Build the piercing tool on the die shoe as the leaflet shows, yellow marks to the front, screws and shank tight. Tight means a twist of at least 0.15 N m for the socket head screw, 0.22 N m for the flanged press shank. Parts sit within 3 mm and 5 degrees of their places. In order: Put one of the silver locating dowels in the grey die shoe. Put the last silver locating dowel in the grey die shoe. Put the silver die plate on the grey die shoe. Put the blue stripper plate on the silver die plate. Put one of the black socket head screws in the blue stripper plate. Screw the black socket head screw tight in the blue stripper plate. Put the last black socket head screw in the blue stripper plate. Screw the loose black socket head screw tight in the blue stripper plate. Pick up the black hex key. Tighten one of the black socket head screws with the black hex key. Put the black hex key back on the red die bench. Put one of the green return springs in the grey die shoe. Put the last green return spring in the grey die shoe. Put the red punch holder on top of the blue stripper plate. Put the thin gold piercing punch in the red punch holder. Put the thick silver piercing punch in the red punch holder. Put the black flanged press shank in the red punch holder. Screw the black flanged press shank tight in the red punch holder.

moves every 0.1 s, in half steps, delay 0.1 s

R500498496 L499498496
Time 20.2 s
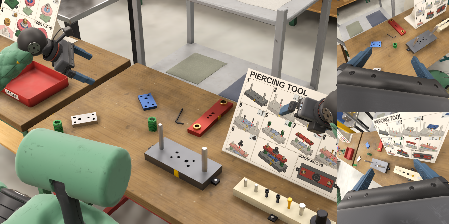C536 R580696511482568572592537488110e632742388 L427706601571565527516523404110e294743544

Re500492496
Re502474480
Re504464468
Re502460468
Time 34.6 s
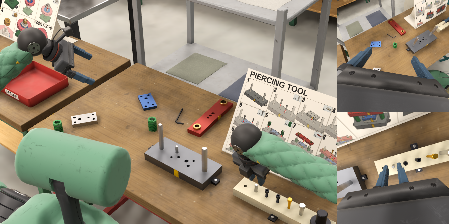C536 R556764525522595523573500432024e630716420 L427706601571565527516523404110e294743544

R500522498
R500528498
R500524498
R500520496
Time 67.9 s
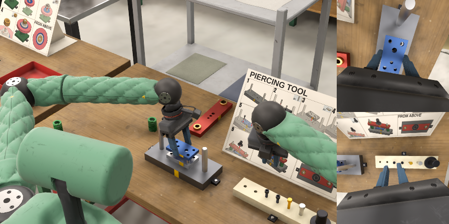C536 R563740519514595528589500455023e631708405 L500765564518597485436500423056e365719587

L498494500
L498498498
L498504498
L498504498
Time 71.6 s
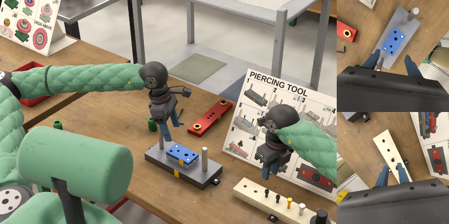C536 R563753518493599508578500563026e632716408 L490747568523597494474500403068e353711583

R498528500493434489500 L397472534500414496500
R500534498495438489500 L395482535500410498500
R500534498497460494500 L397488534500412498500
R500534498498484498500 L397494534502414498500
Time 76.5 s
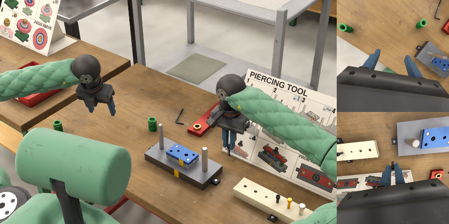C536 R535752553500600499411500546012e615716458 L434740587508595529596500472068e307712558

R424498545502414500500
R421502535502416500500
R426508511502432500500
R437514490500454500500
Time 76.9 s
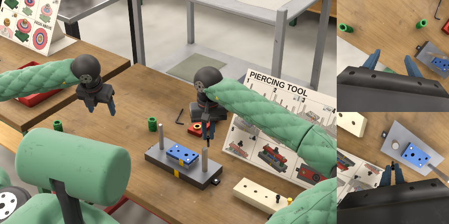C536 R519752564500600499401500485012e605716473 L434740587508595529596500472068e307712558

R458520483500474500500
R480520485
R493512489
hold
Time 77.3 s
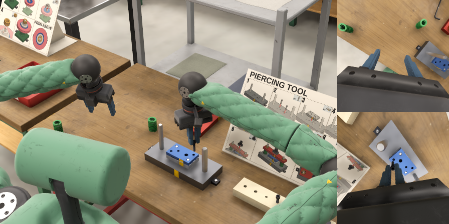C536 R509756562500600500407500463012e601719478 L434739587508595529596500472068e307712558

hold
hold
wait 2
R500502496
R500506496
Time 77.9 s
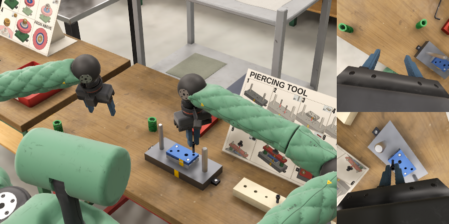C536 R509756562500600500407500463012e601719478 L434740587508595529596500472068e307712558

R500506498
R500506498
R500508498
R500508496
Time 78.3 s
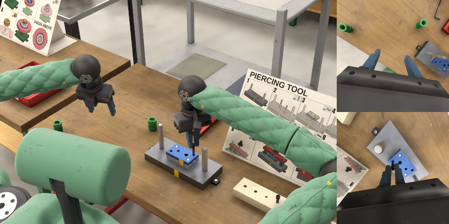C536 R509758562500600499407500463012e601720478 L434740587508595529596500472068e307712558

hold
hold
hold
R500506498500488500500
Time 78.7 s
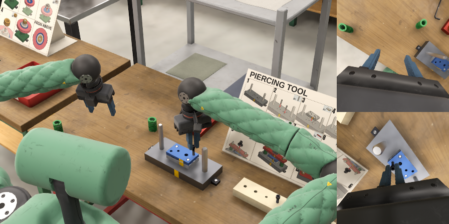C536 R509760561500600500407500463012e602721478 L434740587508595529596500472068e307712558

R502512498500476500500
R502516498500472500500
R500516496500472502500
R500516496500472502500
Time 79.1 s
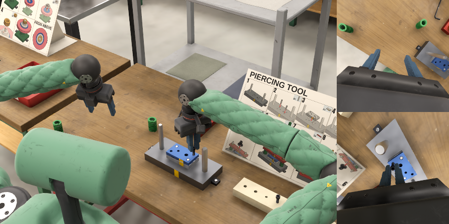C536 R509762562500600499413500451012e602722478 L434740587508595529596500472068e307712558

R500514496502472500500
R500512498
R500508498500494500500
hold
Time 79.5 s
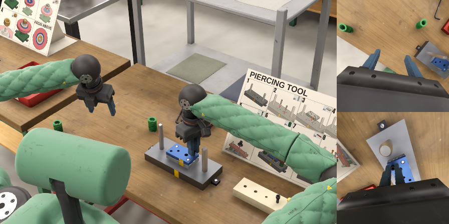C536 R509766561500600500422500437012e602725477 L434740587508595529596500472068e307712558

hold
R500502498500546500500
R500502498500592500500
R500502498500612500500e495502505
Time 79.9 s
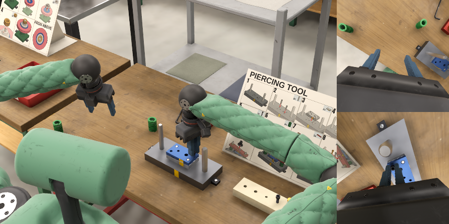C536 R509766561500600500416500445012e602725477 L434740587508595529596500472068e307712558

R500502498500612500500
R500502498502612500500
R500502498502612500500
R500502498500616500500
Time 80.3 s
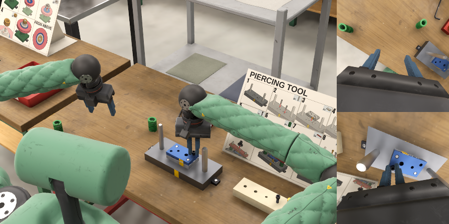C536 R509766561500600500402500521012e602724477 L434740587508595529596500472068e307712558

R500502498500614500500e498502504
R500502498502612500500
R500502498502614500500
R500502498502614500500
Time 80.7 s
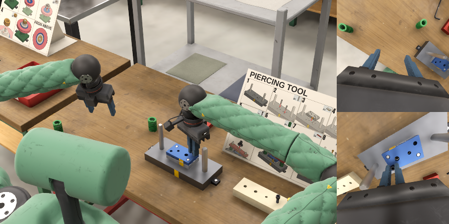C536 R509766561500600500449500586012e602724477 L434740587508595529596500472068e307712558

R500502498500614500500
R500502498500612500500e497500506
R500502498502612500500
R500502498502614500500
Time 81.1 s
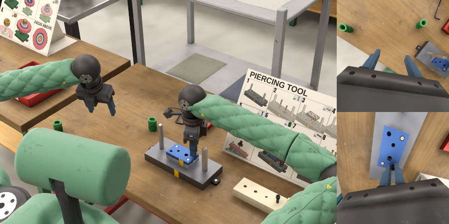C536 R509766562500600500527500596012e602723477 L434740587508595529596500472068e307712558

R500502498502614500500
R500502498500612500500
R500502498500614500500
R500502498502612500500
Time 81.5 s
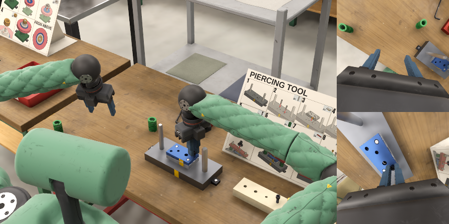C536 R509766562500600500589500546012e602723477 L434739587508595529596500472068e307712558

R500502498502614500500
R500502498500612500500e493500507
R500502498500614500500
R500502498500616500500
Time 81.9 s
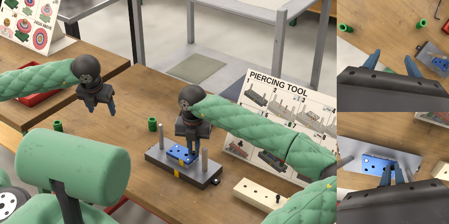C536 R509766562501600500595499468012e602723477 L434739587508595529596500472068e307712558

R500502498500616500500
R500502498500616500500
R500502498502614500500
R500502498502612500500e495500505
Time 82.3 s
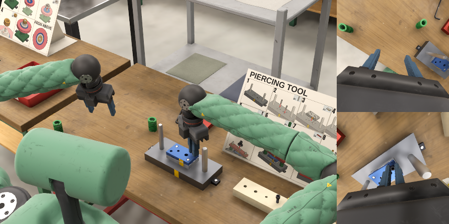C536 R509766562500600499541499409012e602722477 L434740587508595529596500472068e307712558

R500502498500614500500
R500502498500592500500
R500502498500552500500
hold
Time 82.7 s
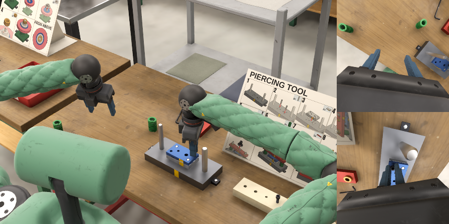C536 R509766561500600499467499406012e602721477 L434740587508595529596500472068e307711558

hold
R500500498502496500514
R500498498502486500508
R500498498500450500500
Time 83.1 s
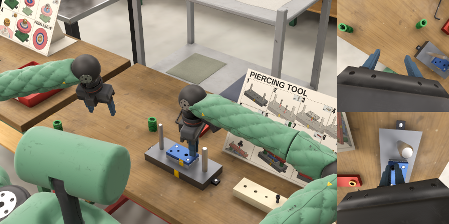C536 R509766561500600500462500408020e602721477 L434740587508595529596500472068e307711558

R499496496500414500500
R499496496500394500500
R500496496500392500500
R500496498500392500500
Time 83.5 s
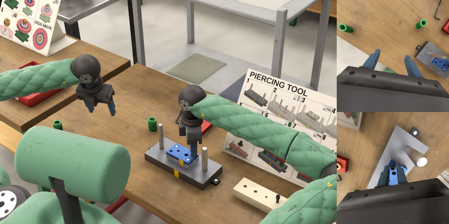C536 R509766561500600500515500401020e602722477 L434740587508595529596500472068e307711558

R500496498500390500500
R500496498500390500500
R500498498500388500500
R500498498500390500500
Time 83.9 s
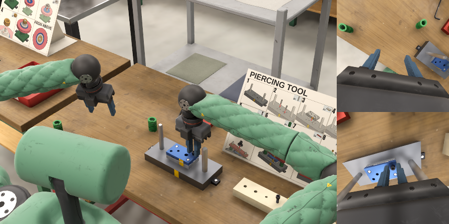C536 R509766562500600499581499442020e602723477 L434740587508595529596500472068e307711558

R500498496500390502500
R502496496500388502500
R502496496502388500500
R500498498502390500500
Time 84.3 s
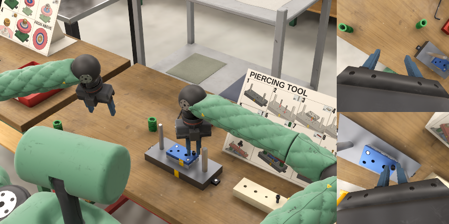C536 R509766561500600499598500518020e602724477 L434740587508595529596500472068e307711558

R500498498500388500500
R500498498500390500500
R500498496500390500500e497498506
R500498496500388500500
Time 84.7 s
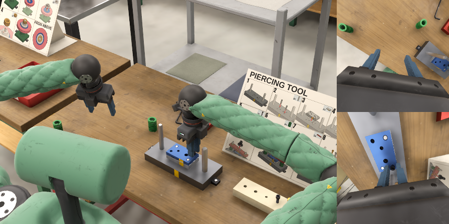C536 R509766562500600500555500583020e602724477 L434740587508595529596500472068e307711558

R500496498500390500500
R500494498500388500500
R500498496500388500500
R500498498500392500500
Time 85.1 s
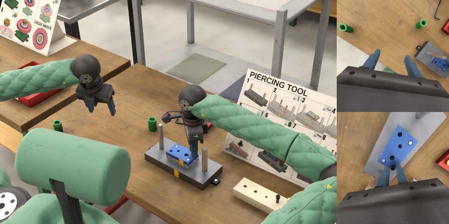C536 R509766562500600500477500597020e602724477 L434739587508595529596500472068e307712558

R500498498500390500500
R500496498500390500500
R500496496500390500500
R500496496500388500500
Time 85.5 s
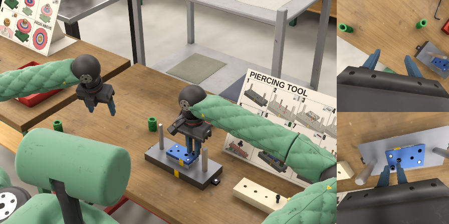C536 R509766562500600500415500552020e602725477 L434740587508595529596500472068e307712558

R500498498500390500500
R500498498500390500500
R500498498500388500500e495498505
R500496496500410500500
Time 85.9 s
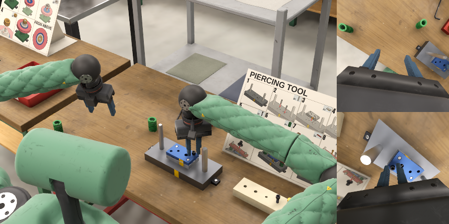C536 R509766562500600500403500474020e602725477 L434740587508595529596500472068e307712558

R500496496500454500500
hold
hold
R502496498502514500480
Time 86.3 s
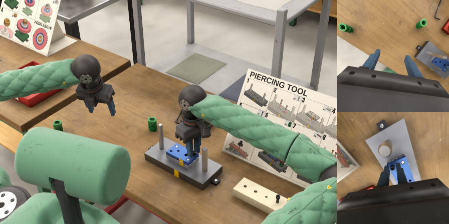C536 R509766561500600499422500437020e602724477 L434740587508595529596500472068e307711558

R502496498502532500500
R500498498500566500500
R500498498500596500500
R500498498500610500500
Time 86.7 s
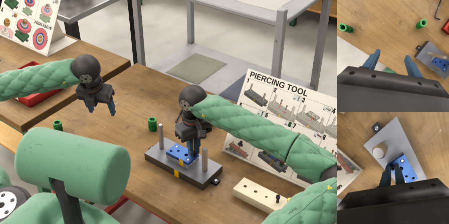C536 R509766561500600500409500459012e602724477 L434739587508595529596500472068e307711558

R500498498500612500500
R500498498500614500500
R500498498500616500500
R500498498502616500500
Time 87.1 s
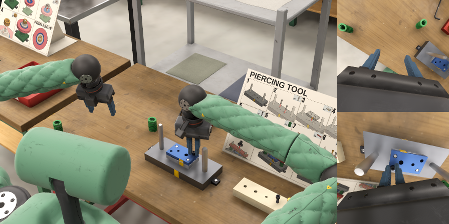C536 R509766561500600500407500537012e602725477 L434740587508595529596500472068e307711558

R500498498502612500500
R500498498500612500500e498498504
R500498498500612500500
R500498498500614500500
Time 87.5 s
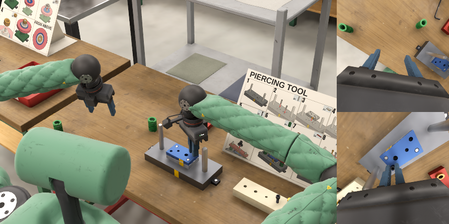C536 R509766561500600499465501594012e602724477 L434740587508595529596500472068e307711558

R500498498502616500500
R500498498502616500500
R500498498500614500500
R500498498500612500500
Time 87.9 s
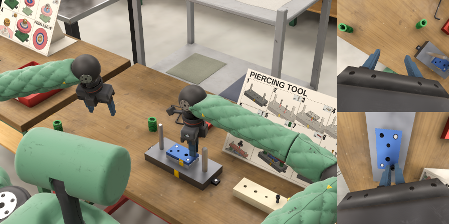C536 R509766561500600500547500589012e602724477 L434740587508595529596500472068e307712558

R500498498502614500500e495498505
R500498498502616500500
R500498498500612500500
R500498498500612500500
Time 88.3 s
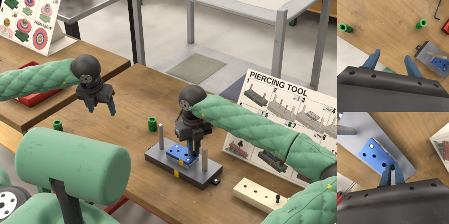C536 R509766561500600500597500525012e602723477 L434740587508595529596500472068e307712558

R500498498500616500500
R500498498500612500500
R500498498500614500500
R500498498500616500500e495498507
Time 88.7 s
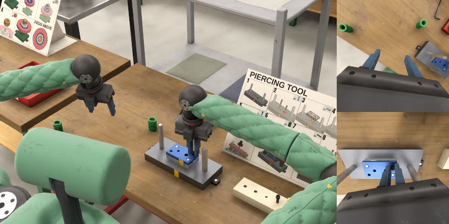C536 R509766561500600499585500447012e602723477 L434740587508595529596500472068e307712558

R500498498500614500500
R500498498500614500500
R500498498500614500500
R500498498500614498500
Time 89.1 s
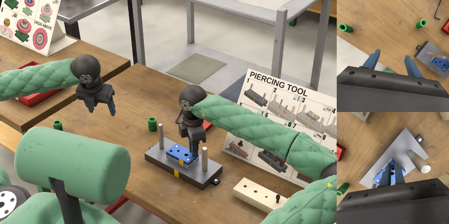C536 R509766561499600500518500402012e602722477 L434740587508595529596500472068e307711558

R500498498500580498500
R500498498500536500500
hold
hold
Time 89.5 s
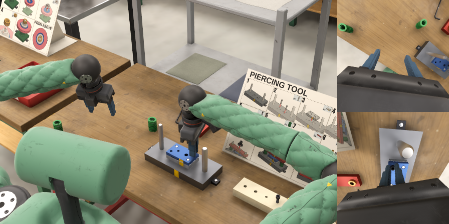C536 R509766561500600500461500408012e602722477 L434740587508595529596500472068e307711558

R500498498502496500514
R500498498502484500508
R500498498500448500500
R500496498500412500500
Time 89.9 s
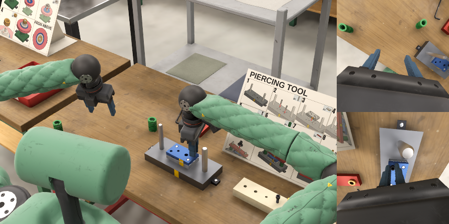C536 R509766562500600500465500406022e602722477 L434740587508595529596500472068e307711558

R500496496500394500500
R500496496500390500500e498504504
R500498496500390500500
R500496498500390500500
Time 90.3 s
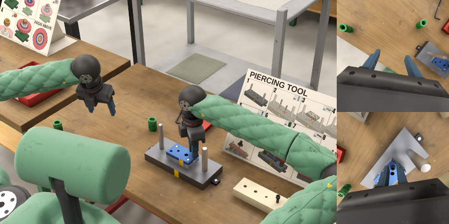C536 R509767561500600500534500406020e602722477 L434740587508595529596500472068e307711558

R500498498500390500500
R500496498500388500500
R500496498500388500500
R500496498502390500500
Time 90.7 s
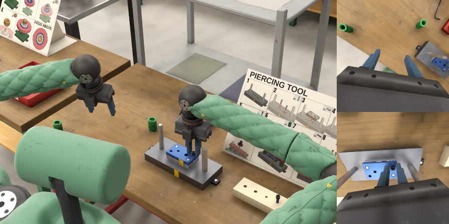C536 R509767562500600499592500460020e602723477 L434740587508595529596500472068e307711558

R500498496500392500500
R500498496500390500500
R500498498500390500500
R502498498500388500500
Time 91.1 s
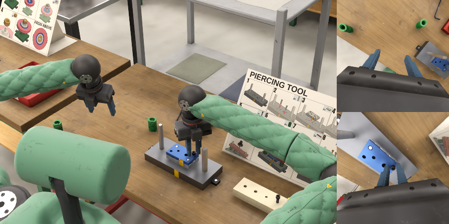C536 R509766561500600500593500538020e602724477 L434740587508595529596500472068e307711558

R500498496500388500500
R500496496500390500500
R500496496500390500500
R500496498500390500500
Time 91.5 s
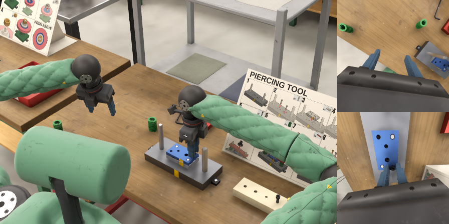C536 R509766561500600500537500593020e602724477 L434740587508595529596500472068e307711558

R500498498500388500500
R500498498500390500500
R500498496498390500500
R500498496498390500500
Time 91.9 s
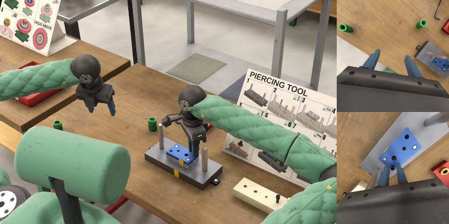C536 R509766562500600500458500591020e602725477 L434740587508595529596500472068e307711558

R500496498500392500500
R500496498500390500500
R500496496500388500500
R500498496500390500500
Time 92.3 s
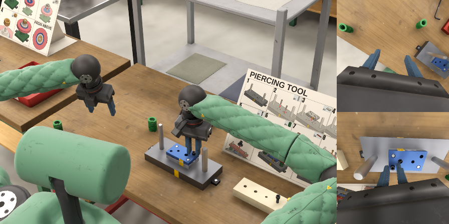C536 R509766562500600500405500532020e602725477 L434740587508595529596500472068e307711558

R500498498500388500500
R500498498500390500500
R500496498500410500500
R500496496500452500500
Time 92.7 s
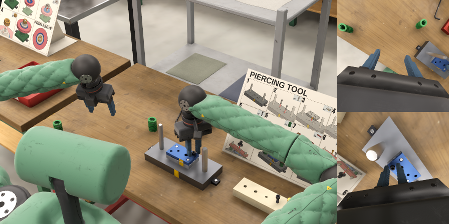C536 R509767562500600500411500455020e602726477 L434740587508595529596500472068e307711558

hold
hold
hold
R502498498500514500480
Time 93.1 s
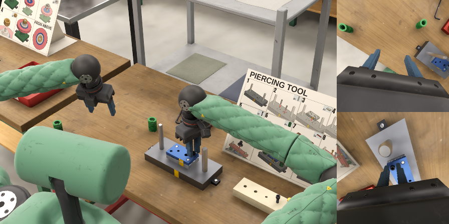C536 R509766561500600500422500437020e602726477 L434740587508595529596500472068e307711558

R502498498500532500500e498498504
R500496498502564500500
R500496498502596500500
R500496498500610500500
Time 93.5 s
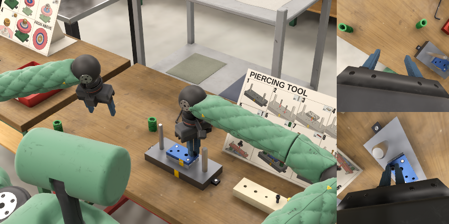C536 R509767561500600500409500458012e602725477 L434740587508595529596500472068e307712558

R500496498500612500500
R500496498500614500500
R500496498502614500500
R500496498502616500500
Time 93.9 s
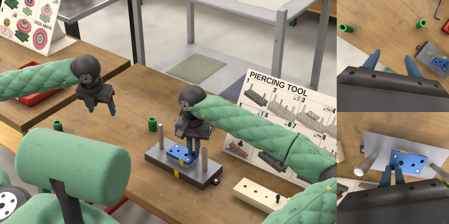C536 R509767561500600499407500536012e602725477 L434740587508595529596500472068e307712558

R500496498500614500500e498498504
R500496498500616500500
R500496498502616500500
R500496498502614500500
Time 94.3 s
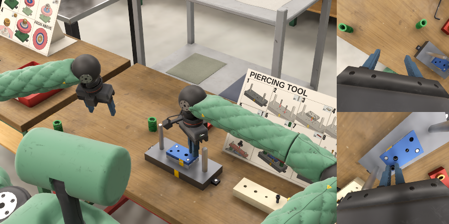C536 R509767561500600499465501594012e602724477 L434739587508595529596500472068e307712558

R500496498500614500500
R500496498500614500500
R500496498502616500500
R500496498502614500500
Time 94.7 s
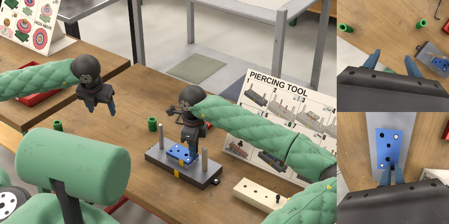C536 R509767561500600499546501589012e602724477 L434740587508595529596500472068e307712558

R500496498500614500500e497494506
R500496498500612500500
R500496498500614500500
R500496498500614500500
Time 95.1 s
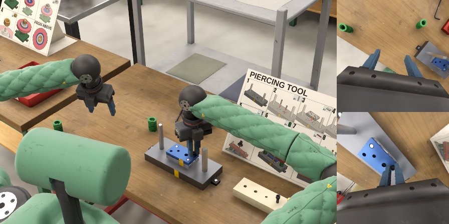C536 R509767561500600499596500526012e602723477 L434739587508595529596500472068e307712558

R500496498500614500500
R500496498502614500500
R500496498500614498500
R500496498500616500500
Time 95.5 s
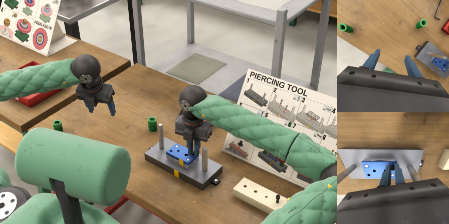C536 R509767561499600500585500447012e602723477 L434740587508595529596500472068e307712558

R500496498500616500500
R500496498500616500500
R500496498502614500500
R500496498502614500500e493496507
